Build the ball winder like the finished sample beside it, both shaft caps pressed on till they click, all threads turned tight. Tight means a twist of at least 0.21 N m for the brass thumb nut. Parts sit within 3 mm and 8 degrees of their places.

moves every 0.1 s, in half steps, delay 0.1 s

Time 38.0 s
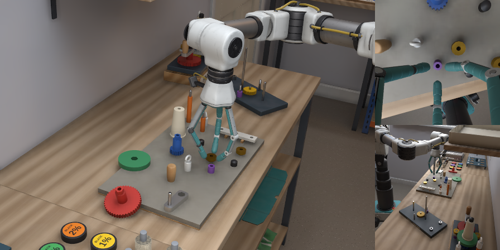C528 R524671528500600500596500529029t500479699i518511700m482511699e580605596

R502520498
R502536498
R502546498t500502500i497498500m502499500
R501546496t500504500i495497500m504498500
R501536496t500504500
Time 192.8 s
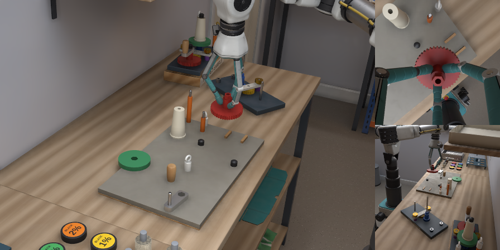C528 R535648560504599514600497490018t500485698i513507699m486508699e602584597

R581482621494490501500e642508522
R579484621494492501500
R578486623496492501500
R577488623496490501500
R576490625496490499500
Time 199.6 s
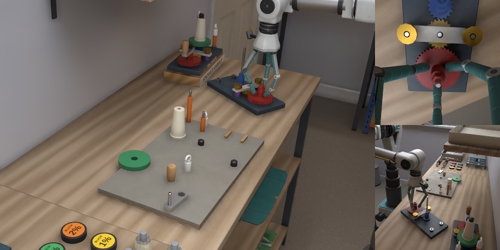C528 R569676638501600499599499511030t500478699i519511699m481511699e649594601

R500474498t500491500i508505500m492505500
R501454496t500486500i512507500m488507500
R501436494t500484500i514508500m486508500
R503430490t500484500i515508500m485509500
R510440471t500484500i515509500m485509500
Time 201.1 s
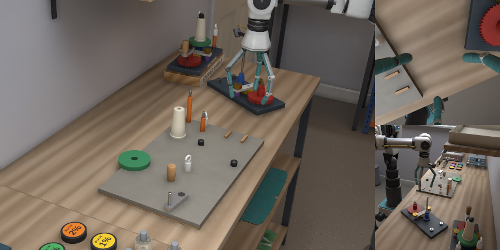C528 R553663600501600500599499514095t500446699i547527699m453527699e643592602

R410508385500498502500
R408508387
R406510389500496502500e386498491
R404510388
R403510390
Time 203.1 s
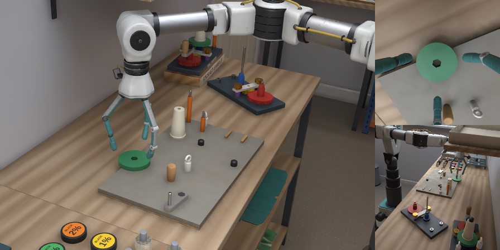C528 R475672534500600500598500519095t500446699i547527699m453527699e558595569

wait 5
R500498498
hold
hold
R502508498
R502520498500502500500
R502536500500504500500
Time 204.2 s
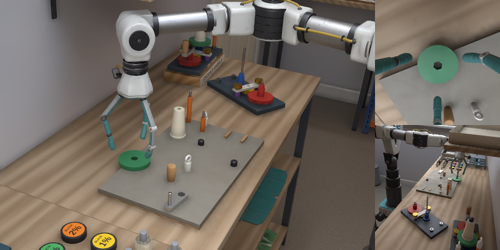C528 R474672535500600500598500519095t500446699i547527699m453527699e558595568

R500546500
R500546498
R501540496500502500500t500503500i498499500m503498500
R501524496t500506500i496497500m505497500
R503512496
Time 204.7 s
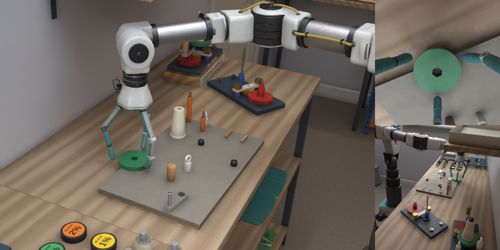C528 R474680535500600499598500517094t500446699i546527699m454527699e557599568

Rt500505500i496497500m505497500
Rt500504500i495498500
Rt500504500i494497500m505497500
Rt500509499i489494499m511494499
Rt500513498i484491497m517490497
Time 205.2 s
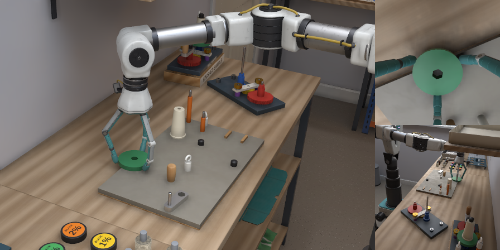C528 R475682535500600500599500517080t500454699i541523699m460523699e557600568

hold
R501492496t500509499i488493498m512492498
R499482492t500506500i492495499m509495499
R498468488t500504500i494497499m506496499
R499458482t500503500i496498500m504497500
R499454469t500504500m505497500
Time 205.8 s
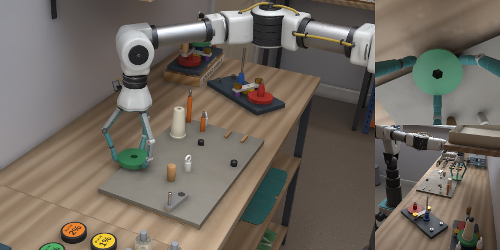C528 R474680534500600500599500517078t500455699i540523699m461523699e557599568

R496456457t500507499i492495499m509495499
R503460442502500500500t500509499i489493498m512493498
R512466431502500502500
R531468426503500505500t500507500i491494499m509494499
R552468425t500505500i493496500m507495500
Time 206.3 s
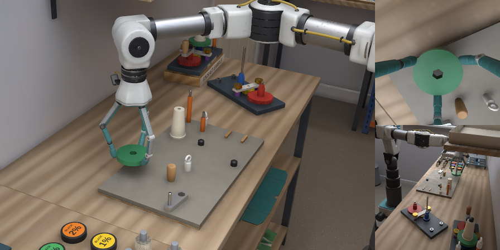C528 R475672525499600500599501517077t500456699i539523699m461523699e555595565

R577466435503500505500t500504500i495497500m505496500
R599464448501502504500t500503500i496498500m505497500e538474544
R617462475501506504500m505497499
R627462505500510502500t500505499i494496499m507496498
R626464537498512500500t500507499i492495499m509495498
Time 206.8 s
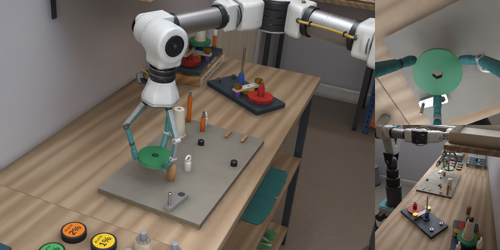C528 R491666515495600502599505516078t500455699i540523700m461523700e560590571

R618466564498512498500t500508499i491494499m510494499
R606468587498512498500t500507499i491495499m509495499
R594470601498514498500t500506499i492496499m508495499
R584470612500514498500t500505499i494496499m506496499
R575468617500514498500t500503500i495497500m505496500
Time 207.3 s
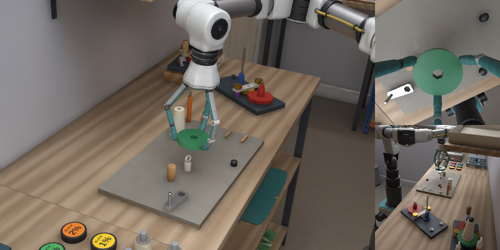C528 R513659530495600501600505507077t500455699i540523699m461523699e580587587

R567466619500512498500e618492552
R560466622500514498500t500505500i493496499m507495499e615492544
R556466626500514498500t500508499i490494498m510494498e616490538
R549464629500514498500m511494498
R547464630500512500500i492495499m510495499
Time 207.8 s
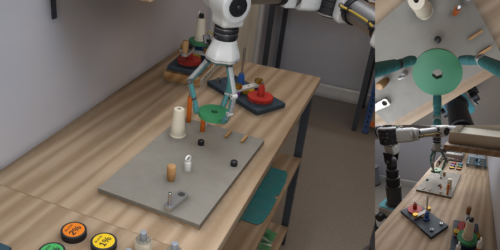C528 R525654552496600501600504498077t500455699i539522699m461522699e603586598

R545464630500512500500t500506499i493496499m508496499
R543464632500514500500t500505500i494496500m507496500
R543464632500514500500t500504500i495497499m505496499
R543466632500514498500
R545468632502514498500i494496499m506496499
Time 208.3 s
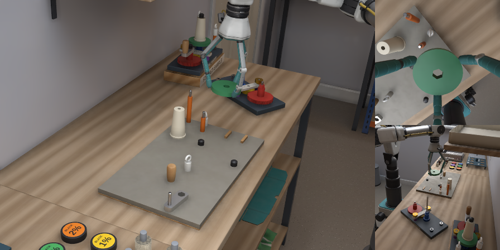C528 R535647581496600501599504488078t500455699i540523699m461523699e622586602

R547470632502514500500t500506499i492495499m509495499e556498502
R547472632502512500500t500508499i491494499m510495499e553496500
R547476632500512500500
R545478632500512500500t500506499i492495499m509494499
R544484634500514500500t500505500i493496500m507495500
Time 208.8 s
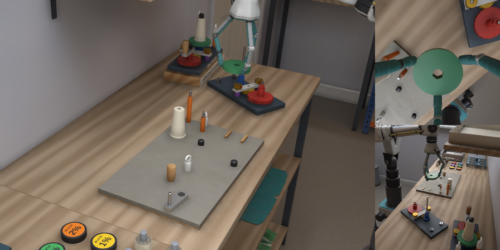C528 R544641609496600501598504479077t500455699i540522699m461523699e633585602

R540486636502514500500t500504500i494497500m506496500
R538486635502512500500
R534486637502510500500m506496499
R529486632i494496499
R522486623
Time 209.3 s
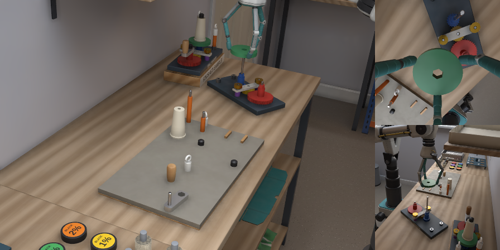C528 R551639637496600501596504471078t500455699i540523700m461523700e635586602

R514494607
R511504589
R508512568t500506499i493496499m507496499
R509518548
R506514529
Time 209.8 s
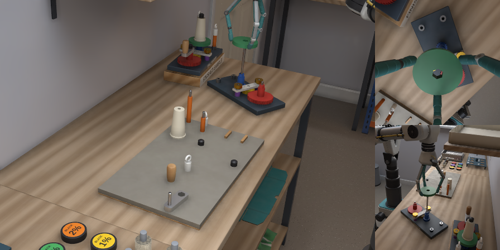C528 R554640657496600501595504470078t500455699i540523699m461523700e627584602

Rt500505500i494496499
Rt500504500m506496499
R500498498i495497499
Ri494497500
Rt500506499i493496499m507495499
R501498496t500507499i491495499m509495499
R503506496
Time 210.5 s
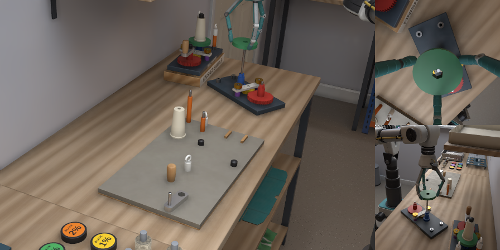C528 R554642660496600501595504470078t500455699i540523699m461523699e626585602

R503520496t500506500i493496499m508495499
R503538496t500504500i494496499m506496499
R503554496i495497499m505496499e502516502
R501570496t500504500i495497500
R502580498500500498500i494497499m507496499
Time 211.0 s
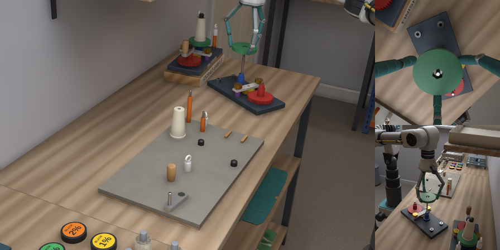C528 R554647660496600501595504471078t500455699i540523699m461523699e626587602

R500580498499498496500t500506499i492496499m508495499
R501574496t500507499i491495499m509495499
R499558496499496496500i492495499
R501542496t500505499i493495499m508496499
R501522496498498498500t500504500i494496500m507496500
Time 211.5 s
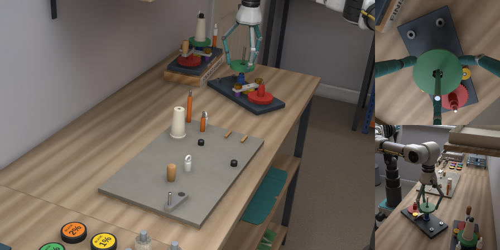C528 R554663660499600501596502472077t500455699i539523699m461523699e626591602

R501510496i495497500m506496500
Rm506496499
Rt500506499i493496499m507496498
Rm507496499
hold
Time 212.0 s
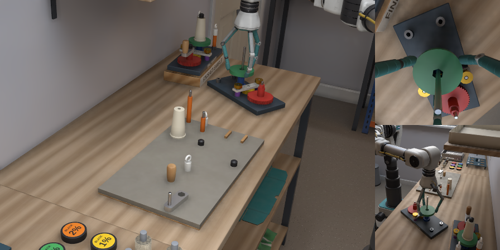C528 R554666660500600500596500472078t500455699i540523700m461523699e624592602

Rt500504500
Ri494496499m506496499
R501494494
Rt500505499m507496499
Rt500507499i492496499m508495499
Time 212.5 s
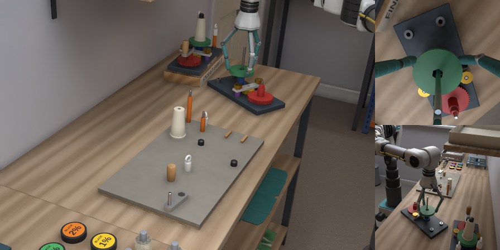C528 R554667660500600500596500472078t500455699i540523699m461522699e624593602

Rm509495499
Ri492495499
Rt500505500i493495499m508495499
Ri494496499m507496499
R503498496t500504500m506496500
R503502496
R503506496t500505499m507496499
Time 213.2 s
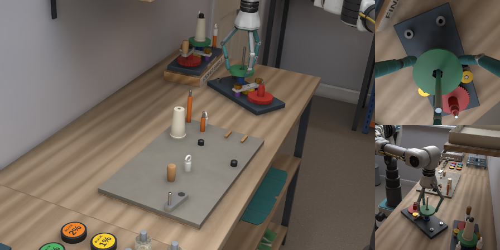C528 R554666660500600500596500472078t500455699i540522699m461523699e624592602

R501508496t500506500i493496500m508495499
R501508496
R501508496i493496499
R501508496t500505499m507496499
R501508496t500504499i494497499m506497499
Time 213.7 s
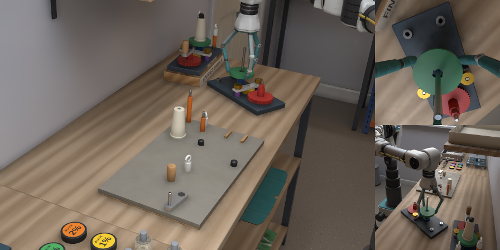C528 R554668660500600500596500472078t500455700i540522700m461522699e624593602

R501506496i496498499m505497499
Ri495497500
Rt500506499i493496499m508495499
Rt500507499i491494499m510494499
hold
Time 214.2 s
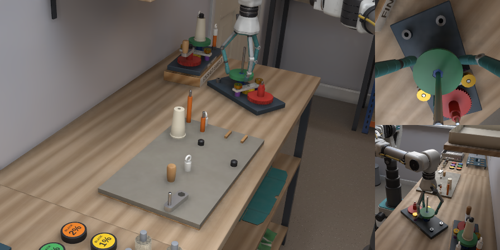C528 R554670660500600500596500472078t500455699i540523699m461523699e624594602

Rt500506500i492495499m508495499
Rt500504500i494497500m506496500
Rt500501500i498499500m502499500
Rt500500499i501500500m499500500
Rt500499500i501501500m499501500
Rt500498500i502501500m498501500
Rt500497500i502501500m498501500
Rt500494500i505503500m495503500
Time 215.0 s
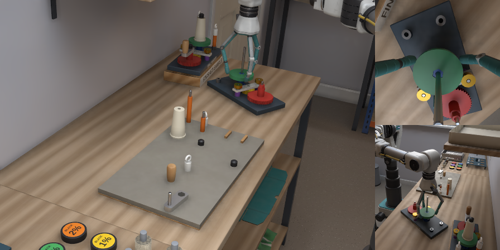C528 R554670660500600500596500472081t500453699i541524700m459524699e624594602

Ri503502500m496502500
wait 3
R503494496
hold
R501492496t500500501
R501490496
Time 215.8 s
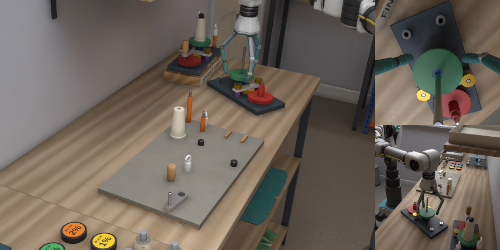C528 R555670660500600500596500472091t500448699i545526700m455526699e624594602

R501474496
R499460492
R494454473
R488460448500502500500
R479470414500504498500
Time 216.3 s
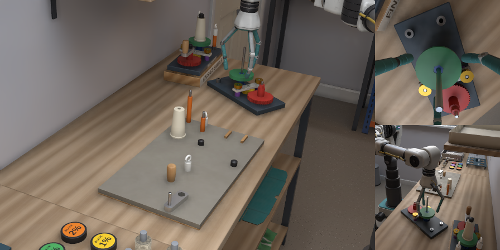C528 R554665659499600500596501472091t500448700i545526700m455526699e625592602

R468480388500506500500t500502500i497499500m502499500
R463488369500506500500t500508500i493496500m507496500
R461492359500506500500t500512500i490494500m510494500
R461496357498508500500t500512500i490494500m510494500
R461496355498508500500t500512500i490494500m510494500e498498500
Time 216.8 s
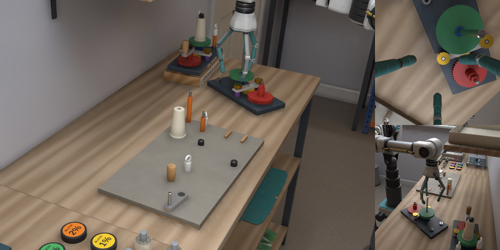C528 R548662638500600501595501469076t500456700i539522700m461522699e631592602

R461498357498508500500t500504499i495497499m505497499e486496500
R459498356498506500500t500509498i489494498m511494498
R459500356498506500500t500502500i498499500m502499500
R461502357498506500500t500504500i496498500m504498500
R461502357500506500500t500498501i503502501m497502501
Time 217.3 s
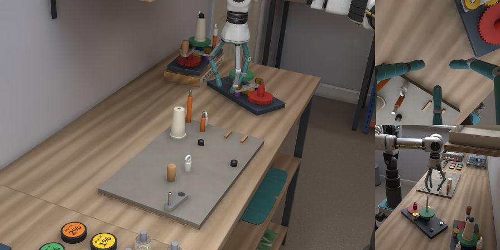C528 R540662613500600500594500465048t500469699i526515698m474515698e628591602

R461502357500506500500m498501501
R459502356500506500500e440498493
R459504356498508500500e438498493
R461504357498508500500e433496490
R461504357498508500500
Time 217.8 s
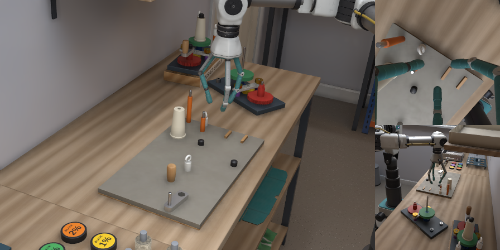C528 R532663585500600501592500461052t500468700i528516699m472516700e618591601

R459504358
R459504356500506500500
R461506357500506500500
R461506357500508502500
R461506359e401502457
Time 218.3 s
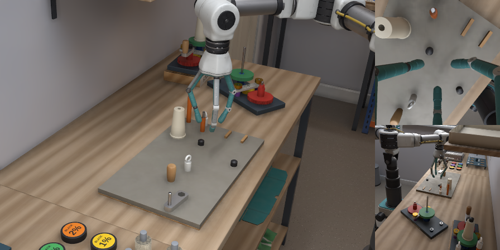C528 R523664554500600501590500456052t500468700i528516699m472516700e600591597

R461506359498506502500e400500451
R461508359498506500500
R461510359498508500500
R461512357500508500500
R461512359500508500500
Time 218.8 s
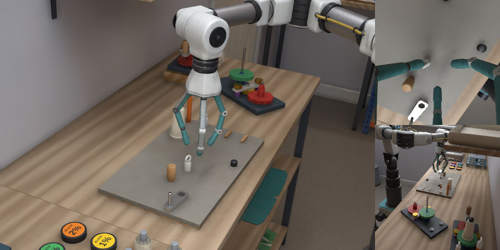C528 R515666529500600500588500452052t500468700i528516699m472516700e578591587

R460514361
R463516369500506502500
R470520392
R480520420500504502500
R489516452
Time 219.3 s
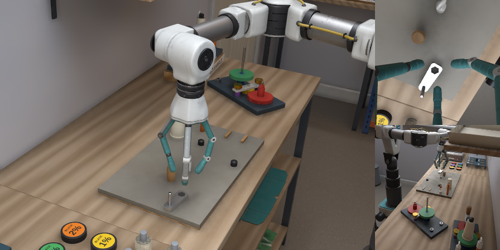C528 R506670500500600500585500448052t500468700i528516699m472516700e559593570

hold
hold
hold
hold
hold
hold
